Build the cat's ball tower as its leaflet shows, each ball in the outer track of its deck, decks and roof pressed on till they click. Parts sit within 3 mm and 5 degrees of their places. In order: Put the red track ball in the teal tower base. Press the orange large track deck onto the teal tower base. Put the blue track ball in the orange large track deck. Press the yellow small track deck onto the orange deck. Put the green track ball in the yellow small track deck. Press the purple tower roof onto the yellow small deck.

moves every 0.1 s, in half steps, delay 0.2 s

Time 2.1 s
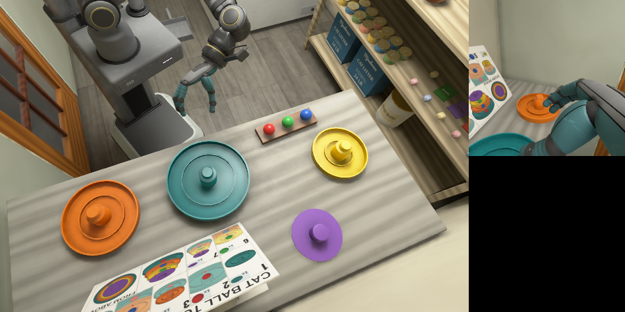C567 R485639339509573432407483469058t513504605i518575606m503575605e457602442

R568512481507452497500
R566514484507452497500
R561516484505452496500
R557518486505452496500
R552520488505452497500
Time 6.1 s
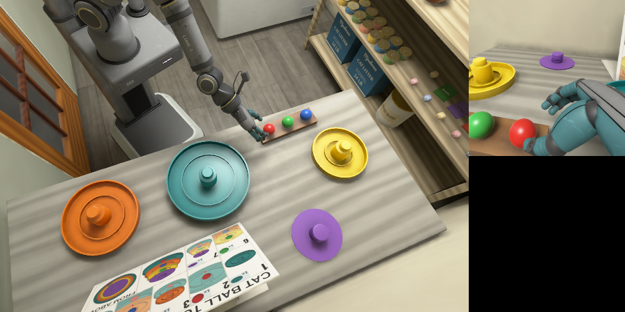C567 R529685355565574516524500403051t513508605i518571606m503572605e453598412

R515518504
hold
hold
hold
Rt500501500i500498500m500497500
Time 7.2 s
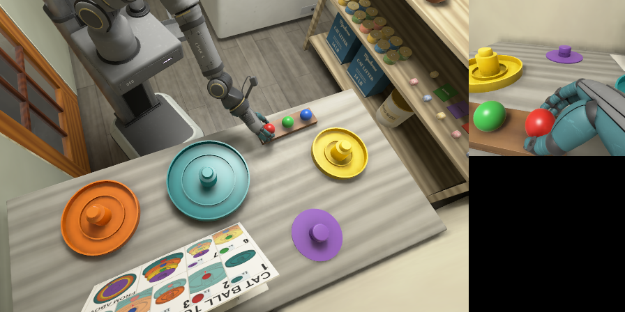C567 R533690356566574515523499403036t513514605i518562606m503562606e456602413

Rt504538485i499476491m500488495
R499496498t505541482i499473490m500486495
R499480498i499472489m501485495
R496458495t503537485i499474491m501486496
R480434485t502532488i500477492m501488496
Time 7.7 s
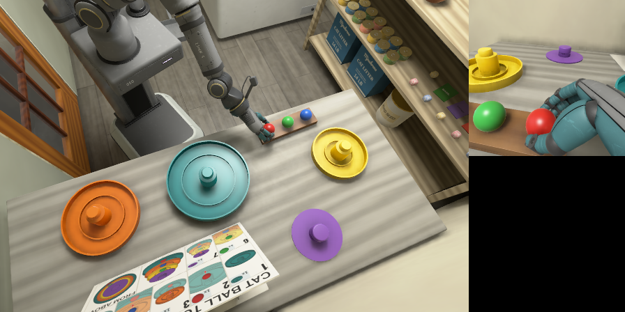C567 R533689356566574515523500403032t513517604i517561605m503561605e456601413

R457420470501502502500t501528491i503480494m501490497
R427426453t499521494i502485496m501493498
R403442442501504502500t499515497i501489498m501495499e425444469
R387460439501506502500t499511498i499492499m501496500
R380470440500508500500t500511498
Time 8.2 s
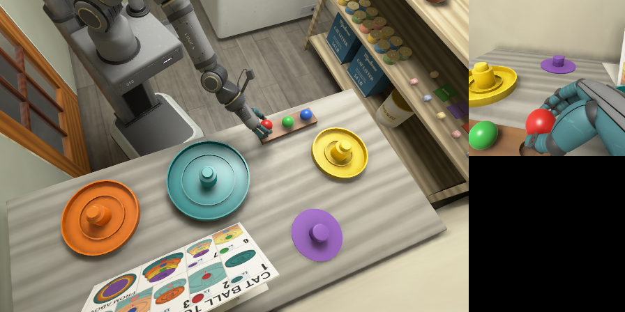C567 R526677351565574515522500403033t513515604i519561605m503561605e444591409

R378476443500512500500t501514498i499491498m500495499
R376478444502516499500t502519496i499488497m500493498
R377478446502522499500t502523494i499486496m500492497
R376478444502526499500t503525493i499485495m501491497
R377478446500530500500t503526493i499484495
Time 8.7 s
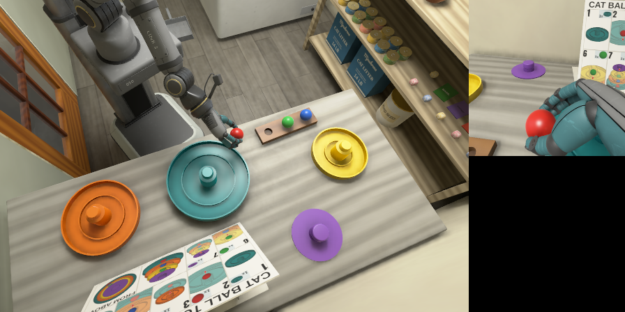C567 R501671339567574510514500401033t512514604i518560605m503561605e431583406

R376480444500534500500t503527492i499483495
R375486447501536502500t503528492m500491497
R377492448501534502500t503527492e477490507
R387502454501530502500t503526493i499484496
R406512461502526504500t503524494i499485496m501492498
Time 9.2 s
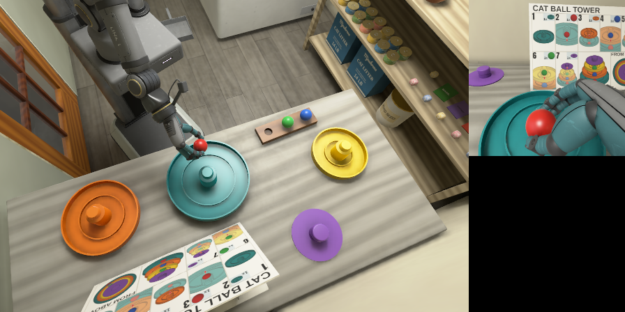C567 R476667327567574495492500400033t512515604i518560605m503561605e423579407

R432522473502520504500t503523495
R456528483t502521495i499486497m501493498
R479522492t502520496i499487497
Rt502519496
Ri500488497
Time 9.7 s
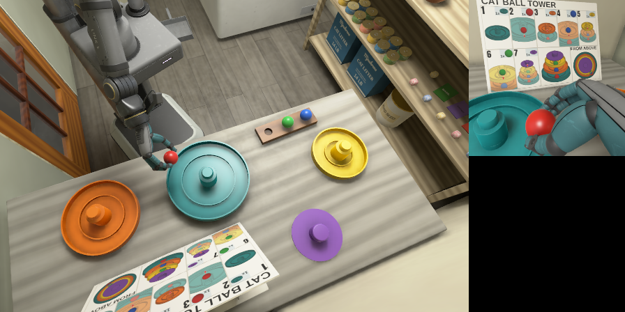C567 R460670321564575486477501403033t513515604i518561605m503561605e423580406

hold
Rt501521495i499487497
hold
Rt502523494i499486496
Ri499485496m500492497
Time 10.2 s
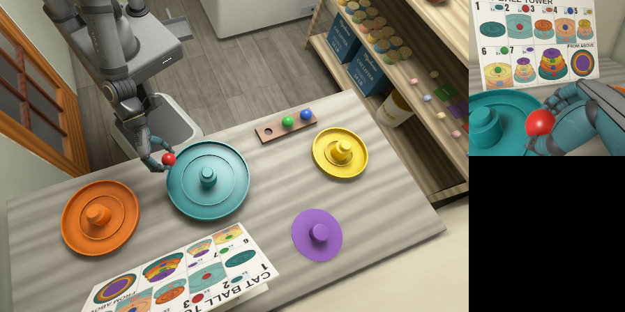C567 R459671320564575485477501403033t513515604i518561605m504561605e423580405

R502500499t502524494
hold
hold
hold
R505516497498502501500
R510534497
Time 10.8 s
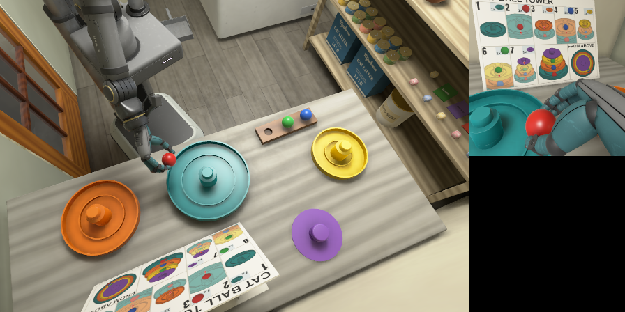C567 R459671320564575485477501403033t513515604i517560605m503560605e423580405

R512558497
R510572497497500499500
R504574498
R502566499
R499548498
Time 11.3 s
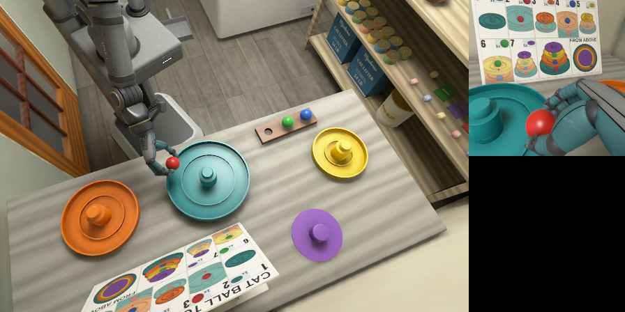C567 R461681320564575484476500403033t513515604i517560605m503560605e431586400

R499532498
hold
hold
R500502500
hold
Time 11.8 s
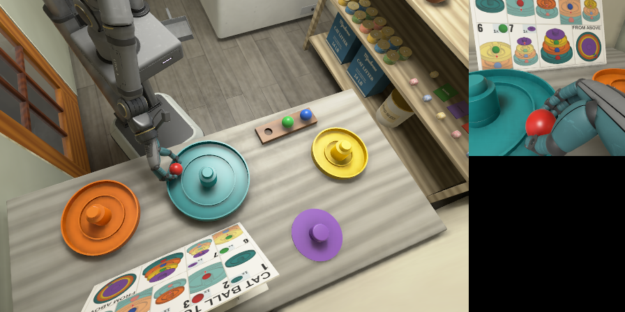C567 R461689320564575484476499403033t513515604i517560605m503560605e435591396

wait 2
Rt501512498i500492498m500496499
R499502498t500499500i500499500m500499500
Ri500501500m500501500
Rt500499500i500502500m500502500
R500500500t500499500i500503500m500503500
R498496501t500498500i500503500m500504500
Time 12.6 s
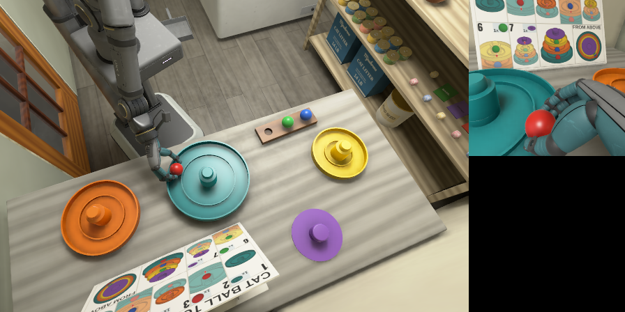C567 R461689320564575484476499403037t513512605i518562605m503561605e435591396

R497480499t500493500i500508500m500510500
R495460498t500489500i500513500m500518500
R488430494502502499500t500489500i500514500m500519500e461458534
R480412490502504499500m500510500
R461424465500514496500m500502500
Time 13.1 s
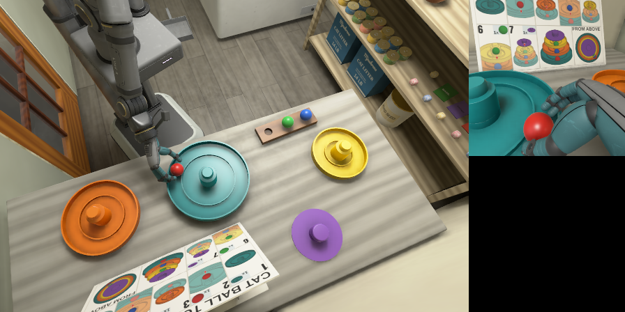C567 R461686320564575484476499403057t512504605i518573606m503574605e432587399

R442452439499522494500t500499500m500498500
R430484418498530492500
R426502411497530495500
R431504416498528496500
R439502427499522498500
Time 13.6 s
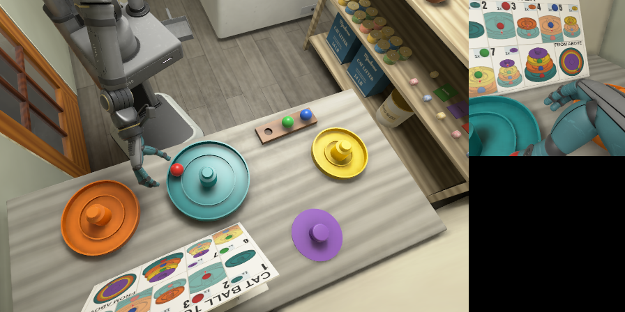C567 R451674310564573476464500407068t512499605i518579606m503580605e426585398

R453496443500516500500
R466492461500510500500
R480492476
R490494489500504500500
hold
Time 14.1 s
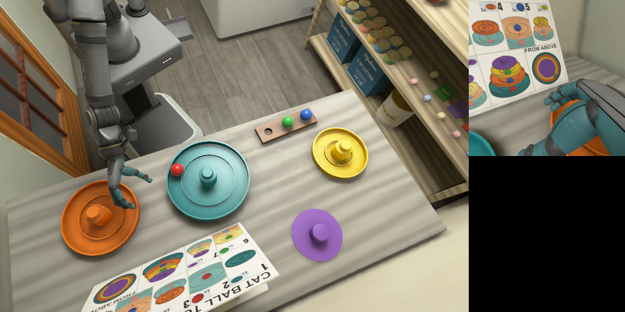C567 R440674297561572467452501412068t512499605i518579606m503580605e425588392

hold
hold
B500501499
B500507494
R500500500 B501519485
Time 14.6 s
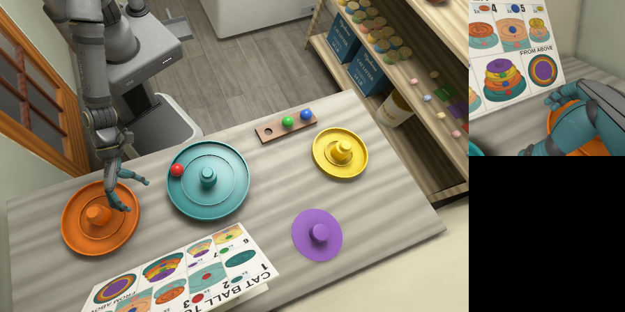C567 R439674296561572466451501413068t512499605i518579606m503580605e425588392

B503532473
B504544463
B505554455
B506561450
B507564447
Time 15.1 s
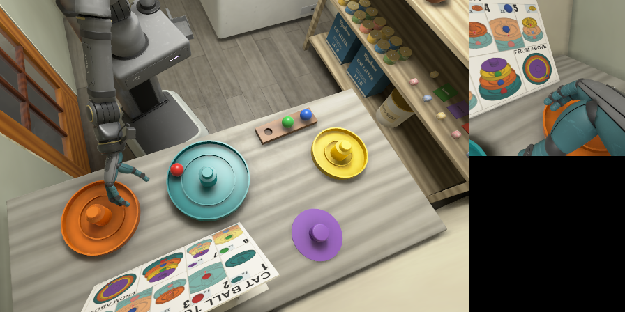C567 R439674301558572461444501417068t512499605i518579606m503580605e434588400

B507563447
B506560450
B505553455
B504544463
B503532473
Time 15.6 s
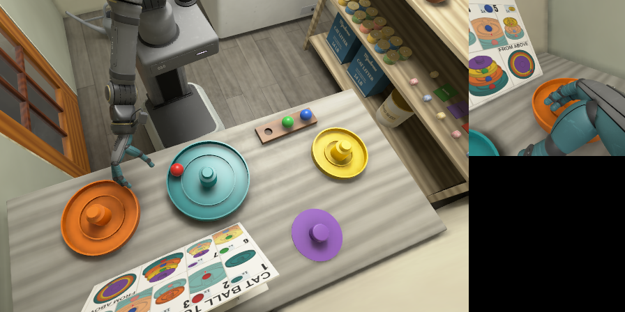C567 R440674313549572451429500429068t512499605i518579606m503580605e453588410

B501519485
hold
hold
hold
hold
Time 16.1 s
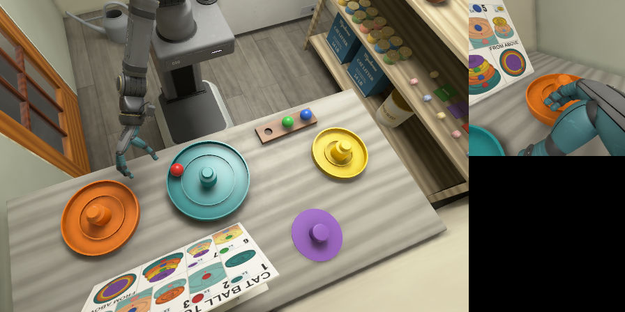C567 R441674317546572448425500434068t512499605i518579606m503580605e459588412

R488502488
R467504474500502500500
R438502459500504500500
R412500451498508501500
R391494453497510499500
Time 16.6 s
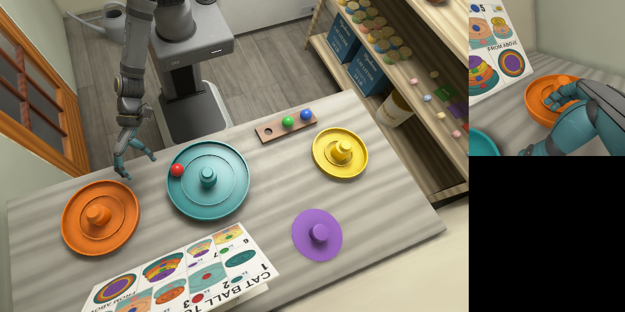C567 R436674313546572448424501435068t512499605i518579606m503580605e456590410

R382492457495510498500
R376490464493510495500e427532477
R377492466493510495500
R391502466493510495500
R411512467493510495500
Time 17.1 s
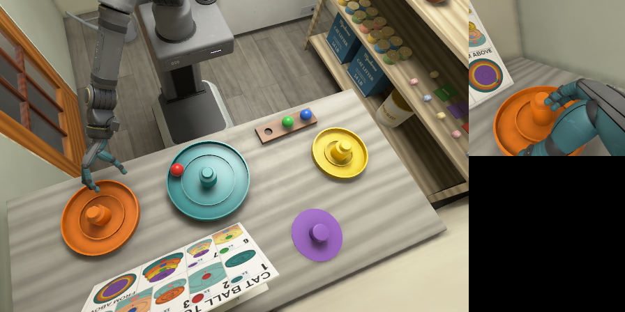C567 R416673305544570443421500439068t512499605i518579606m503580605e441596405

R443522470
R473526475495504498500
R492520484
hold
hold
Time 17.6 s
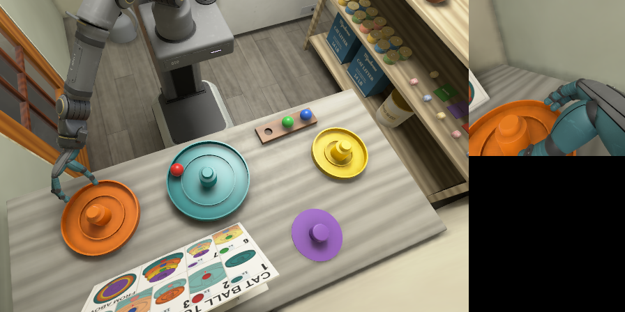C567 R401677299543566438418500443068t512499605i518579606m503580605e434604400

hold
hold
R508510489
R516520477
R525534464
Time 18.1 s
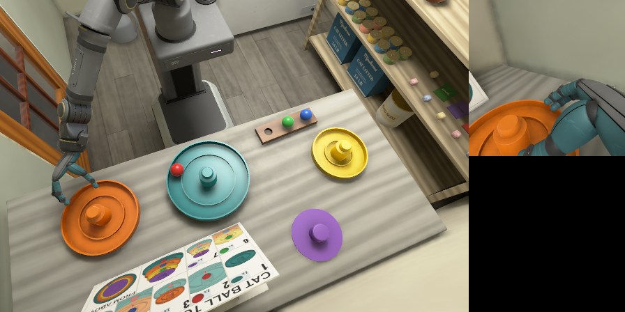C567 R401677298542566438418500443068t512499605i518579606m503580605e434605400

R529542455
R531544454501502502500
R528540458
R524532466
R517524476500500500500
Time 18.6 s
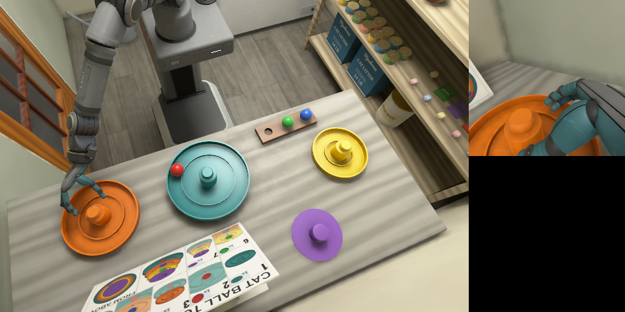C567 R406685291542566438417500444068t512499605i518579606m503580605e436614395

R511514486
R505506493
hold
hold
hold
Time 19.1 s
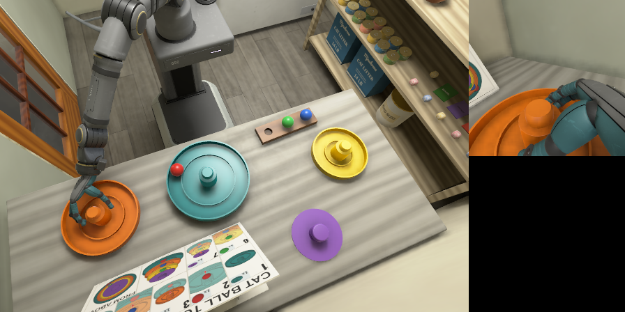C567 R409689287542567438417500444068t512499605i518579606m503580605e436618393

Rt500502500i500498500m500497500
Rt500507500i500492500m500492500
Rt500511500i500489500m500488500
Rt500510500i500489500m500488500
Rt500510500i500489500m500488500
Rt500499500i500499500m500500499
